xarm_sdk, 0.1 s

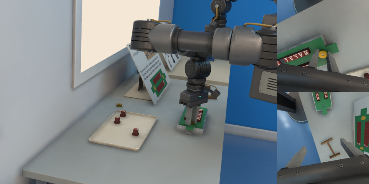R 440 -199 252, 0 0 -100, 93 37 0, 104. L 349 128 43, 0 0 -100, 23 97 0, 24. Camera -222 1287 561, 55 -77 -31, -80 -60 7
right.set_servo_cartesian([439.5, -199.4, 252.3, 179.8, -0.1, 112.0])
right.set_gripper_position(807)
left.set_servo_cartesian([349.3, 128.3, 43.2, -180.0, 0.0, 167.0])
left.set_gripper_position(183)

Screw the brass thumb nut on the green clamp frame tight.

right.set_servo_cartesian([439.4, -199.7, 252.4, 179.7, -0.1, 112.0])
left.set_servo_cartesian([349.4, 128.3, 42.1, -180.0, 0.0, 199.0])
left.set_gripper_position(299)
